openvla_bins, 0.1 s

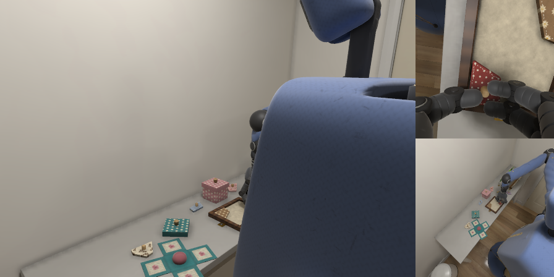R 202 282 1158, -1 97 24, -79 -16 59, 4, tips 0 -15 159, 15 13 160, -15 10 159. Base. Camera 578, 2 -97 -24

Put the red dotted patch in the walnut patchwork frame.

128 129 127 128 129 128 0 128 128 128 128 128 128 128 128 128 128 128 128
